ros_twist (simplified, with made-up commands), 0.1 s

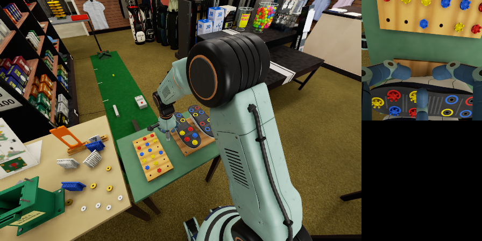R 468 103 169, 0 0 -100, 97 -25 0, 34, tips 0 -25 133, 21 12 132, -21 13 133. Base. Camera 45 184 773, 62 -22 -76, -34 -94 0

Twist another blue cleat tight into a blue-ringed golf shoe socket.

twist: {linear: {x: -0.017, y: 0.125, z: -0.079}, angular: {x: 0.04, y: 0.07, z: 1.95}}
gripper: {position: 0.033}
thumb: {thumb_x: 0.000, thumb_y: 0.000, thumb_z: 0.000}
index: {index_x: 0.000, index_y: 0.000, index_z: 0.000}
middle: {middle_x: 0.000, middle_y: 0.000, middle_z: 0.000}
cmd_vel: {linear: {x: 0.000, y: 0.000}, angular: {z: 0.00}}
